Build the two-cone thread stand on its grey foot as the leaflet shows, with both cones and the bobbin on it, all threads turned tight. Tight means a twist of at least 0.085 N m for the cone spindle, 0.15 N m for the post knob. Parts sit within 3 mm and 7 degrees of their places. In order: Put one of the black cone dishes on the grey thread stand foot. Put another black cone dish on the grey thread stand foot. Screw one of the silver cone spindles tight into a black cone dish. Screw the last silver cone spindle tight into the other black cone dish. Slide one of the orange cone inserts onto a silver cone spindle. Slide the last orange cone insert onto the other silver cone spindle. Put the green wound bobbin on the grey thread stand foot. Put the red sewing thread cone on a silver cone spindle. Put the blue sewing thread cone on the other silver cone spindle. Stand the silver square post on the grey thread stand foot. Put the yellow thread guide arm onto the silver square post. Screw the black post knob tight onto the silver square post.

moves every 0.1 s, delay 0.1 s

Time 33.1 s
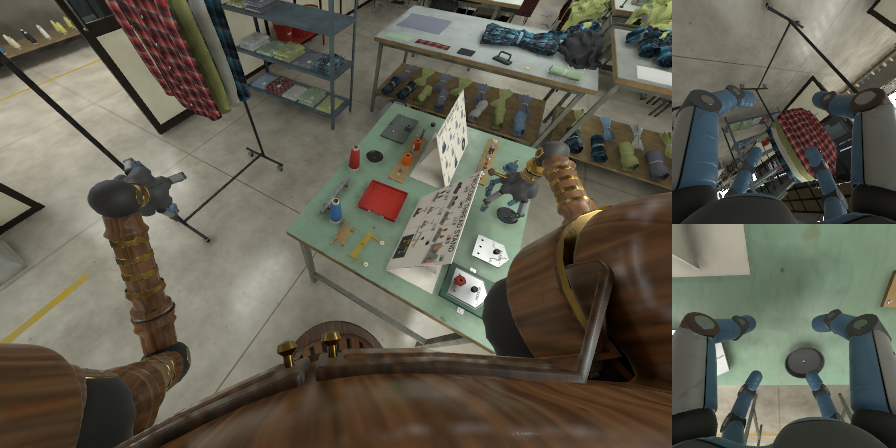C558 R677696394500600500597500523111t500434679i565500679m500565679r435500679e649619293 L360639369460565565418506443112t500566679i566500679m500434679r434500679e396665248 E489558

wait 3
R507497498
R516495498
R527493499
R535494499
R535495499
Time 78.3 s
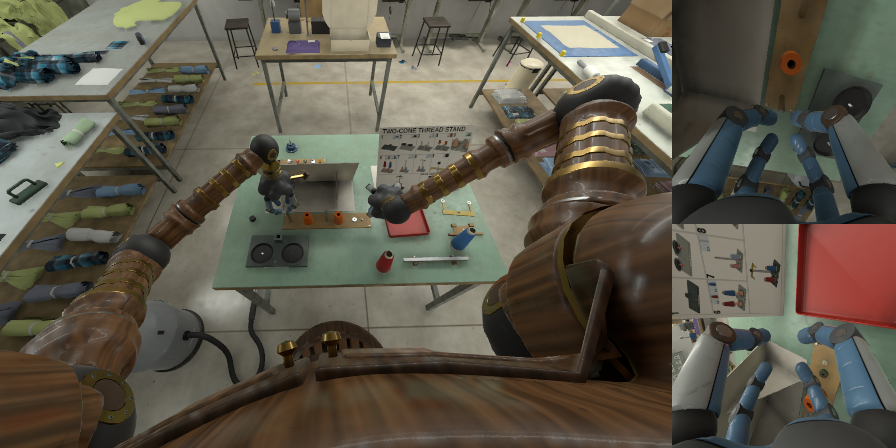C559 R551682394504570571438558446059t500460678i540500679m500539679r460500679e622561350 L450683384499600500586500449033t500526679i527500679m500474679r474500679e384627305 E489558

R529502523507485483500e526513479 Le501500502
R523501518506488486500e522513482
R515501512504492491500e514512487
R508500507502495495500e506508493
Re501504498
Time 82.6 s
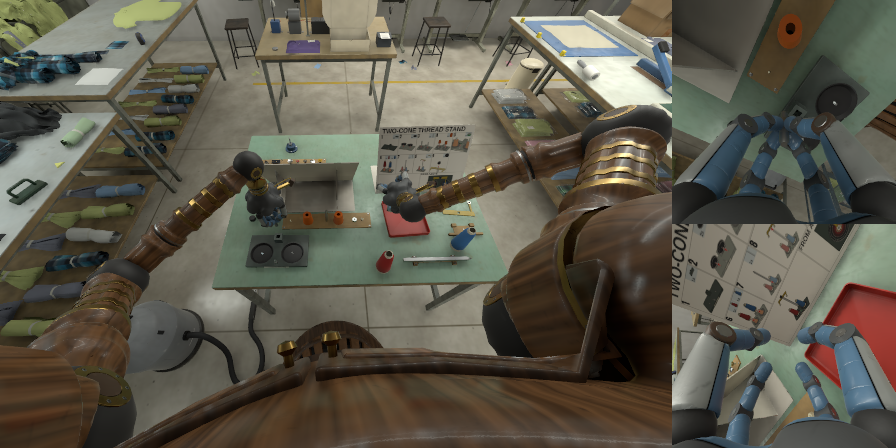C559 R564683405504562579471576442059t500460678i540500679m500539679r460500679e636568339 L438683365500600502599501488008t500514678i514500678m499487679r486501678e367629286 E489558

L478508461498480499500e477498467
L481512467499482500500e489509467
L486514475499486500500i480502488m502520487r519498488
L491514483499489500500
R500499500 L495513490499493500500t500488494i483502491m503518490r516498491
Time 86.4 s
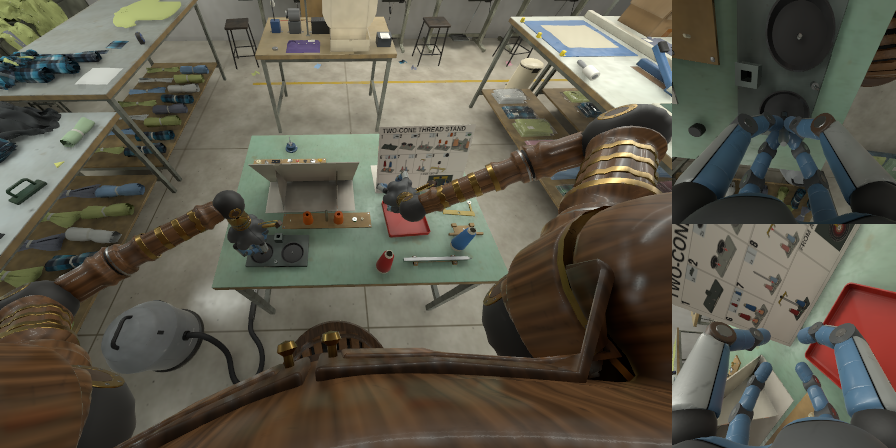C559 R564683405504562579471576442059t500460678i540500679m500539679r460500679e636567339 L427698345499600501576501435008t500514678i514500678m500486679r487500678e352617273 E489558

L500499498499551500500e493468519
L500499498499551500500
L500499498500551500500e497469518
L500499498500550500500
L500499498499550500500e500471518
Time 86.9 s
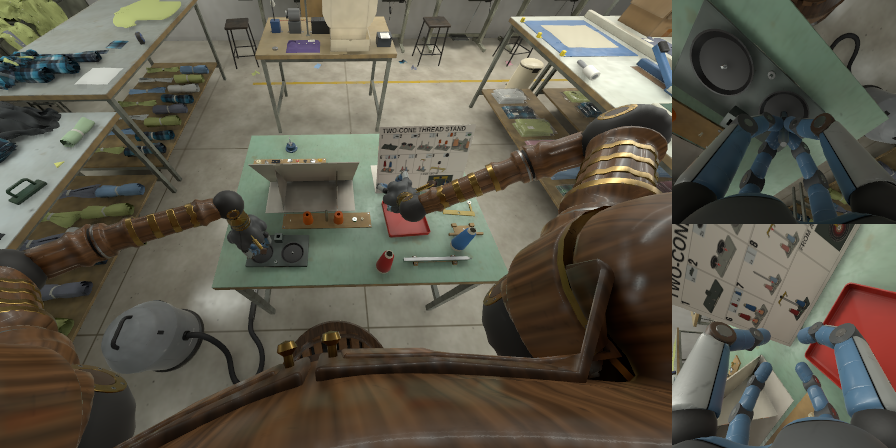C559 R564683405504562579471576442059t500460678i540500679m500539679r460500679e636567338 L427698345499600501486501401008t500513678i514500678m500486679r486500678e348599283 E489558

L500499498499550500500
L500499498500550500500e502472517
L500499498500550500500
L500499498500549500500
L500499498500549500500e506475516
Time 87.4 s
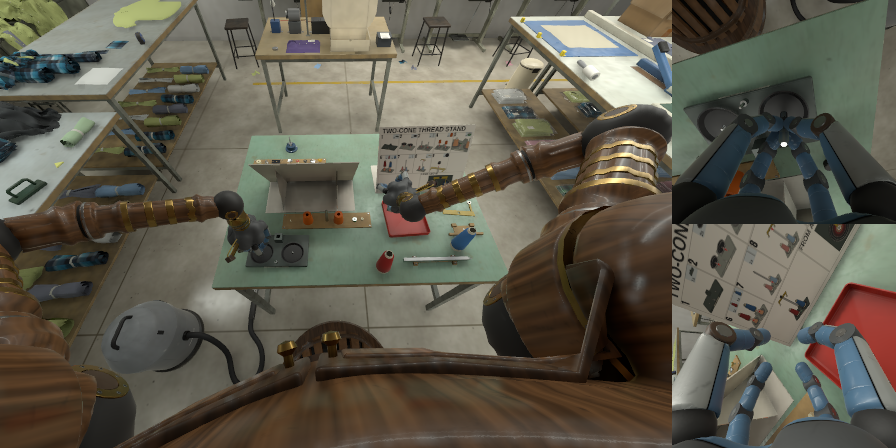C559 R564683405504562579471576442059t500460678i540500679m500539679r460500679e636567338 L427698345500600501406500465008t500514678i514500678m500486679r486500678e348581293 E489558

L500499498499548500500
L500499498499548500500
L500499498500548500500e508477515
L500499498500548500500
L500499498500548500500
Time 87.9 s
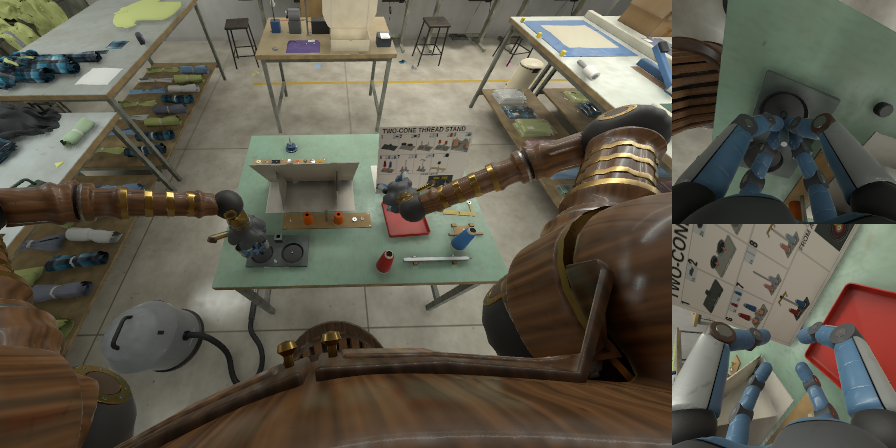C559 R564683405504562579471576442059t500460678i540500679m500539679r460500679e636567338 L427698345501600500412500548008t500514679i514500678m500486679r486500678e352570300 E489558

L500499498500548500500t500486491i481503488r519498488e511482514
L500499498500548500500
L500499498500548500500e512480514
L500499498500548500500
L500499498500548500500
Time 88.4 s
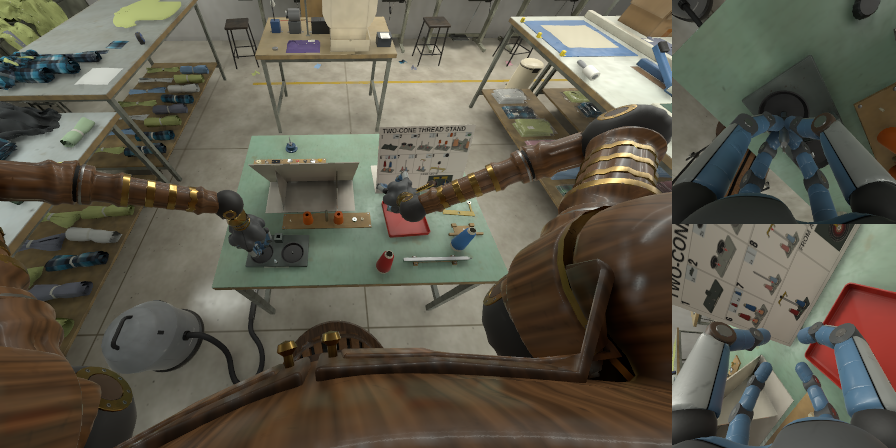C559 R564683405504562579471576442059t500460678i540500679m500539679r460500679e636568338 L427699345501600500496500600008t500514678i514501678m500487679r487500678e359558309 E489558

L500499498500548500500
L500499498500548500500e515484513
L500499498500543500500t500490495i487501493m502513492r512499493
L500499498500526500500t500498499i497500499m500503499r503500499
L500499498500510500500t500501500i501500500m500499500r499500500
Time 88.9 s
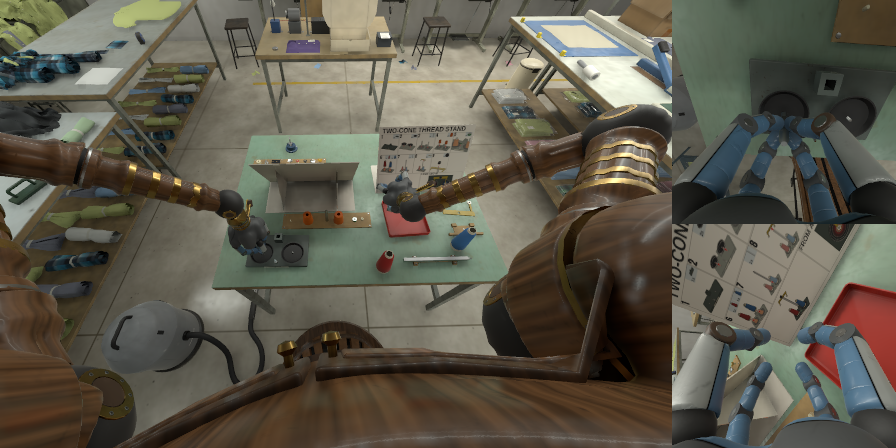C559 R564683405504562579471576442059t500460678i540500679m500539679r460500679e636567338 L427698345500600500573500568008t500514679i515501679m500487679r487501678e365550314 E489558

L500499498500500500500t500501500m500499500r499500500e498505499
L500500499500490500500t500502499i501500499m500498499r498500499e488517491
L500500499500472500500t500502499i501500499m500498499r497500499
L500500499501457500500t500506499i505500499m500493499r494500500
L499500499501452500500t500505500i506499499m500494500
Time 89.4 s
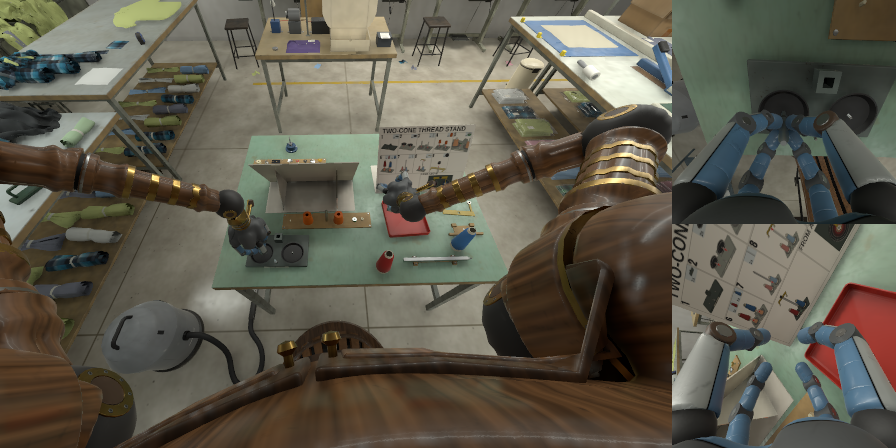C559 R564683405504562579471576442059t500460678i540500679m500539679r460500679e636567338 L427698345500600499553501585014t500518678i517501679m500484678r484501678e359557309 E489558

L500500499500452500500i504499500
L500500499500452500500t500500501r498499501
L500500499500452500500i500500501e491520489
L500499499500452500500
L500499499500452500500
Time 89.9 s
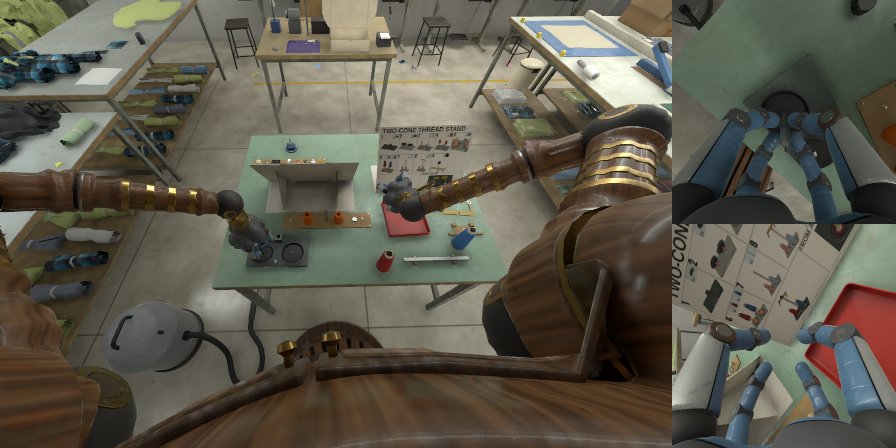C559 R564683405504562579471576442059t500460678i540500679m500539679r460500679e636567339 L427698345500600499472501596024t500522679i522500678m500478678r479500679e354566303 E489558

L499500499501452500500e492521487
L500500499501452500500
L500500499500452500500
L500500499500452500500e496524488
L500500499500452500500
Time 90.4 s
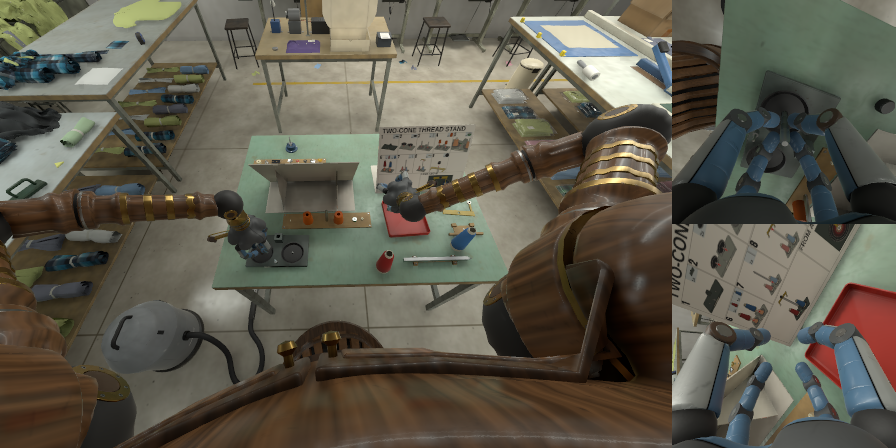C559 R564683405504562579471576442059t500460678i540500679m500539679r460500679e636567339 L427698345501600500406500533023t500521679i522500679m500478679r479500679e349579295 E489558

L500500499500452500500e497524487
L500500499500451500500
L500499499500450500500
L500500499500450500500e501528486
L500500499500450500500
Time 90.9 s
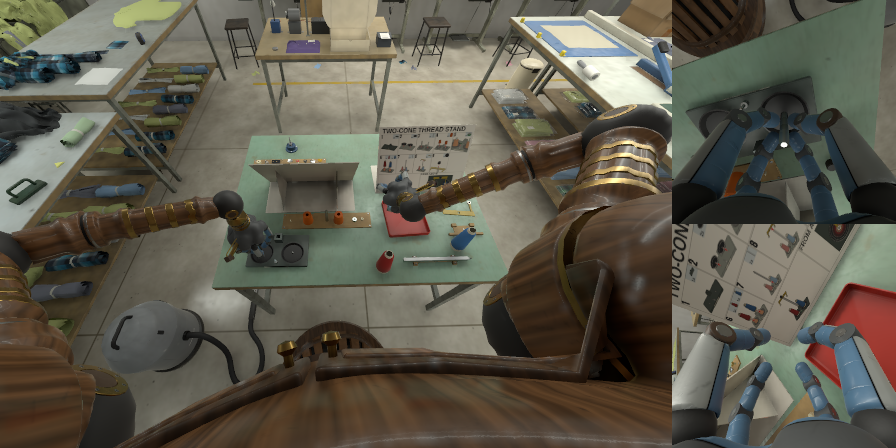C559 R564683405504562579471576442059t500460678i540500679m500539679r460500679e636568339 L427698345501600500425501434023t500521679i522500679m500478679r479500679e347596285 E489558

L501500499500449500500e504529486
L500500499500449500500
L500499499500450500500
L500500498500450500500e509531486
L500500498500449501500
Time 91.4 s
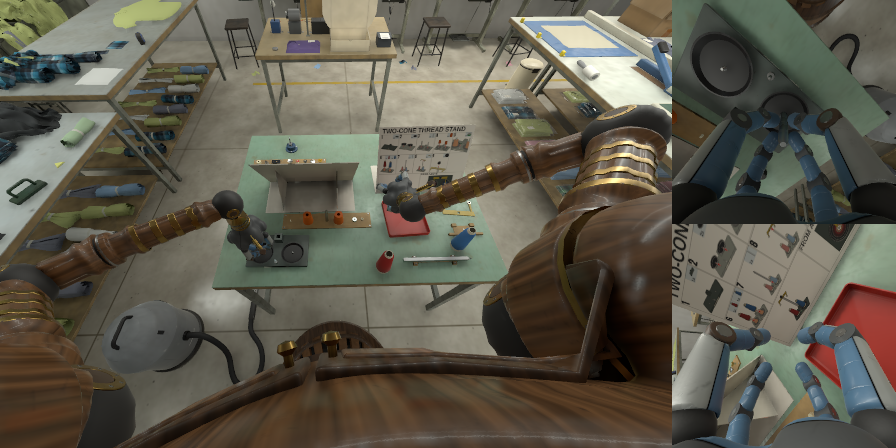C559 R564683405504562579471576442059t500460678i540500679m500539679r460500679e636568339 L427698345501600500504500400023t500521679i522500679m500478679r479500679e349610277 E489558

L500500500500449501500
L501500500500450500500t500495500i495500500m500504500r505500500e515532486
L500500499500450500500
L499499499500450501500t500494500i495500500m500504501r506500500e519532486
L500500498500449501500t500494499i494500499m500505500r506500499
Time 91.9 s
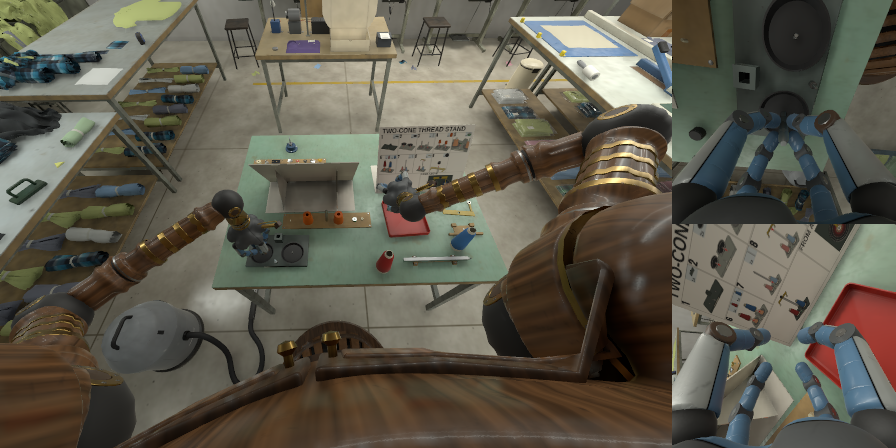C559 R564683405504562579471576442059t500460678i540500679m500539679r460500679e636567339 L427698345501600500590499457016t500517679i518500679m500481679r482500679e359632266 E489558

L501500499501461501500t500494500i494500500m500505500r506500500e518525490
L500500499501483501500t500500499i499500500m500506500r506500500
Lt500498499i497500499m500502499r502500499
L499500499500500500500t500493496i490500494m500510494r509501494
Lt500487493i482499489m500516489r516500489
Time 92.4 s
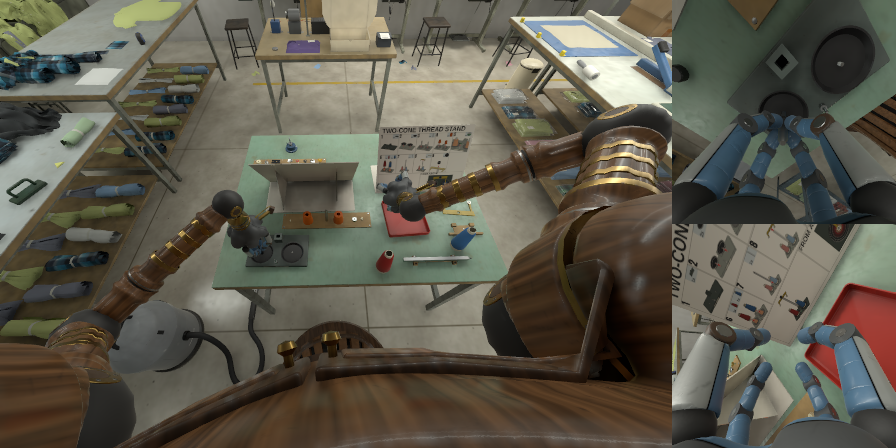C558 R564683406504562579471576442059t500460678i540500679m500539679r460500679e636567339 L427698345500600500600500501011t500515679i517501680m500485680r487500680e363638263 E489558

L499500499500512500500i483499490m500515491r515500490
L499499499500533501500t500489494i484499491m500514492r514500491e484477513
L500499499500547501500t500489494r515500491
L500499499500551500500t500487493i482499489m500517490r517500490e480465519
L499499499500552499500t500486492i480500488m500519488r519501488
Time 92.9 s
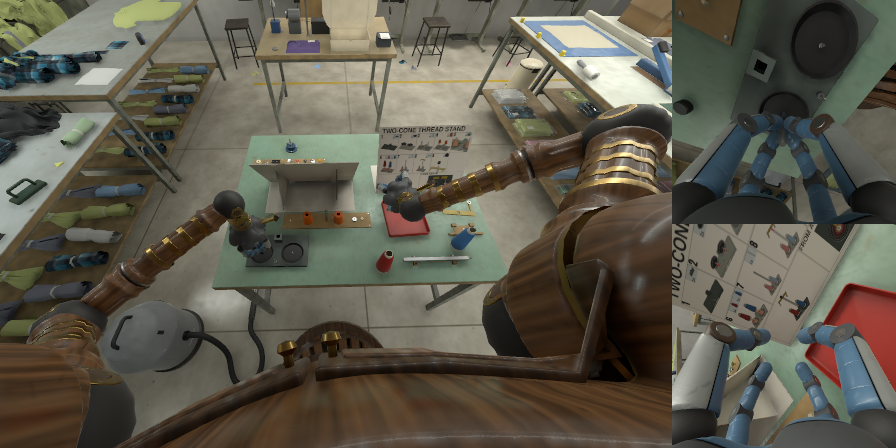C559 R564683406504562579471576442059t500460678i540500679m500539679r460500679e636567339 L427698345499600500591501460008t500513679i515500679m500485679r487500678e358631267 E489558

L499499499500551499500i479500487m500520487r520501487e484465518
L500499499500551500500
L500499499500551500500m500520488
L500499499500551500500e492467519
L500498499500551500500
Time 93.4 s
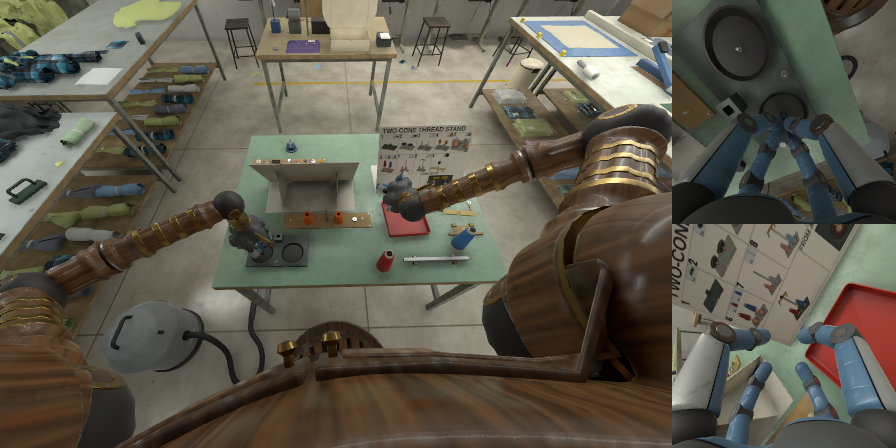C559 R564683405504562579471576442059t500460678i540500679m500539679r460500679e636567339 L427698345499600501515501401008t500513679i515500679m500485678r487500678e350612276 E489558

L501498499500551500500
L501499499499550499500e498470519
L501498498499550500500
L501498498500551500500
L501499498500550499500e502472517
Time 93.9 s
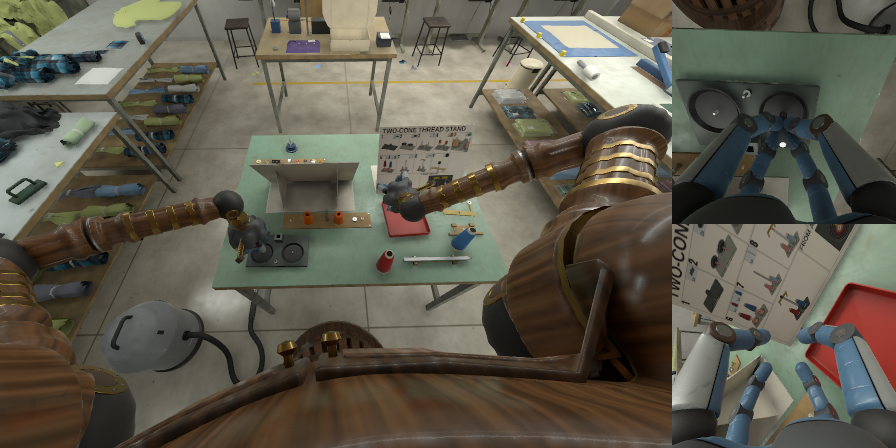C559 R564683405504562579471576442059t500460678i540500679m500539679r460500679e636567338 L427698345500600501420500441008t500513679i514500679m499485679r487500678e348591288 E489558

L501498498500549500500
L501498497500549500500
L501499497500548500500
L501498497500548500500i481500488m502520488e507477516
L501498497500548500500
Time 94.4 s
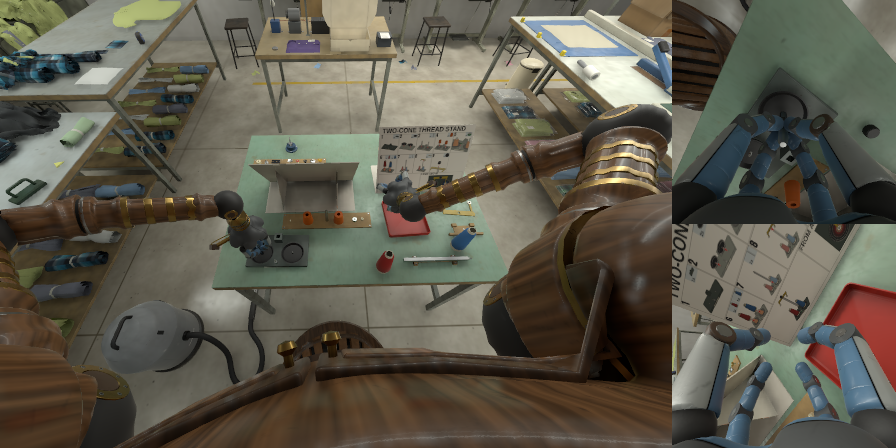C559 R564683405504562579471576442059t500460678i540500679m500539679r460500679e636567338 L427698345500600501403500522008t500513679i514500679m499486679r487500678e349580294 E489558

L501498497500548500500
L500498497499548500500e510479516
L500498497499548500500
L500498497500548500500e511478515
L500498497500549500500
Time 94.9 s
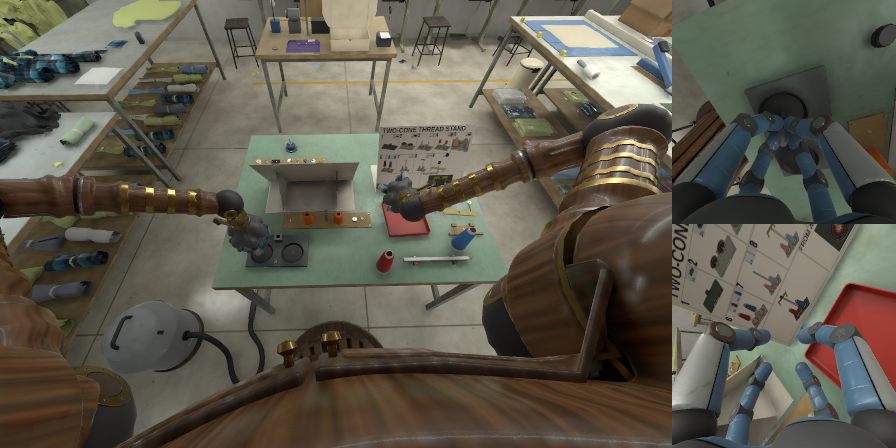C559 R564683405504562579471576442059t500460678i540500679m500539679r460500679e636567338 L427698345500600500470500595008t500513679i515500679m500486678r487500678e354564304 E489558

L500498497500549500500
L499498497500548500500
L499498497500548500500e513482513
L499498497500547500500t500487492i483500490m501516490r517500489
L499498498500533501500t500495497i493500496m500507496r507500496
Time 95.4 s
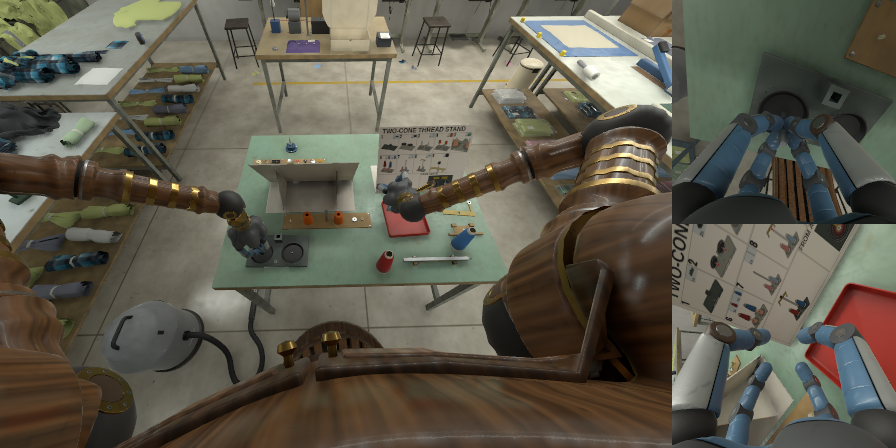C559 R564683405504562579471576442059t500460678i540500679m500539679r460500679e636568338 L427699345500600500560500580008t500513679i515500679m500486678r487500678e361555310 E489558

L499498498500515501500t500501500i501500500m500499500r499500500
L499498498500503500500t500501500m500499500r499500500
L499499498500496500500t500501500i501500500m500498500r498500500
L499500498500480500500t500502499i501500499r498500499
L499500499500461500500t500504499i504500499m500496500r495500500e492514493
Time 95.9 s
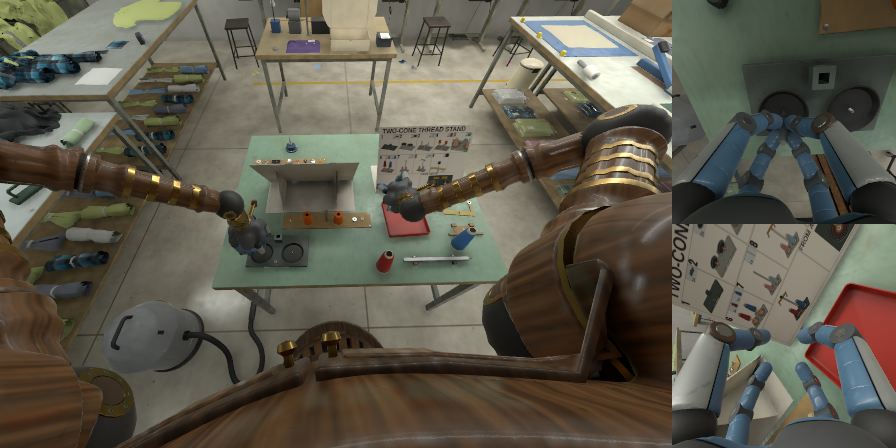C559 R564683405504562579471576442059t500460678i540500679m500539679r460500679e636568338 L427698345500600500571500570013t500516680i517501679m500484679r485500679e360555310 E489558

L499500499500453499500t500507499i507499499m500495500r494500500
L500500499500452499500i505499500
L500500499500452500500t500503500i502499500e491518491
L500500499500452500500
L501499499500452500500t500499500r499500500
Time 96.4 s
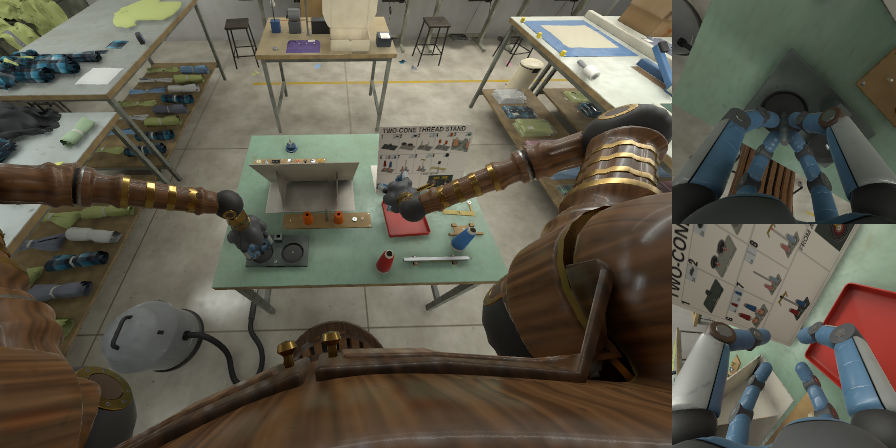C559 R564683405504562579471576442059t500460678i540500679m500539679r460500679e636567339 L427698345500600500498500600024t500523679i523500678m500479679r480500678e356562305 E489558

L499499499500452500500
L500500499500452500500e493520489
L500500499500452500500
L499500499500452500500
L500500499500452500500e495523488
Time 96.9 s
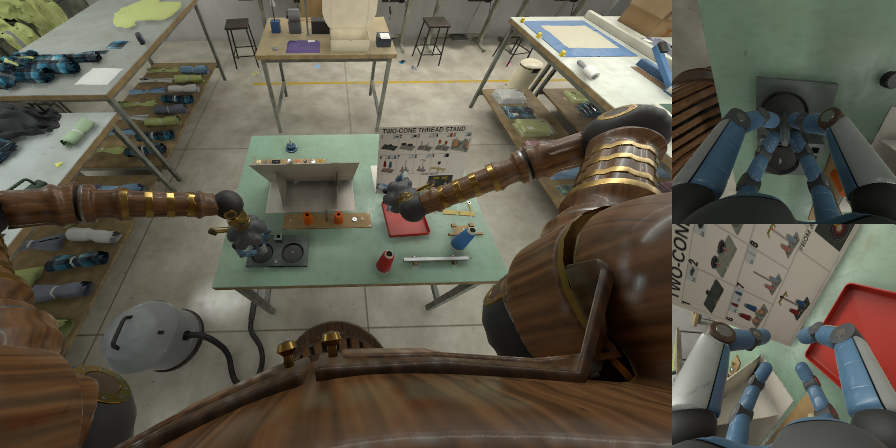C559 R564683405504562579471576442059t500460678i540500679m500539679r460500679e636568339 L427698345501600500413501549024t500522679i522500678m500479679r479500678e349577296 E489558

L500500498500452500500
L501499499500452500500
L500499499500451500500
L500500499500451500500e499526487
L500500499500450500500
